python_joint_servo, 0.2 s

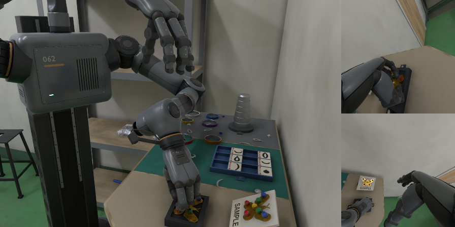R joints 101 43 -55 79 -109 95 -126, 583 17 372, 0 0 -100, 100 0 0, 96, tips 17 -13 122, 29 106 123, 6 107 125, -18 107 121. L joints 44 45 -60 110 27 -71 58, 588 61 26, 4 4 -100, -97 24 -3, 8, tips 17 -28 107, 25 -63 106, 6 -44 75, -13 -41 66. Torso joints 635. Base. Camera 972 -286 440, -73 60 -33, 63 77 1
right.servo_j([1.755, 0.747, -0.969, 1.373, -1.908, 1.659, -2.201])
right.gripper.move(0.096)
right.move_thumb(0.017, -0.013, 0.122)
right.move_index(0.029, 0.106, 0.123)
right.move_middle(0.006, 0.107, 0.125)
right.move_ring(-0.018, 0.107, 0.121)
left.servo_j([0.776, 0.777, -1.039, 1.923, 0.470, -1.231, 1.012])
left.gripper.move(0.008)
left.move_thumb(0.017, -0.028, 0.107)
left.move_index(0.025, -0.063, 0.106)
left.move_middle(0.006, -0.044, 0.075)
left.move_ring(-0.013, -0.041, 0.066)
torso.move(0.635)
base.move(0.000, 0.000, 0.000)

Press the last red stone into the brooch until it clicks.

right.servo_j([1.755, 0.746, -0.969, 1.367, -1.908, 1.658, -2.205])
left.servo_j([0.801, 0.785, -1.050, 1.928, 0.507, -1.254, 1.009])
left.gripper.move(0.011)
left.move_thumb(0.017, -0.027, 0.108)
left.move_index(0.025, -0.069, 0.113)
left.move_middle(0.006, -0.044, 0.074)
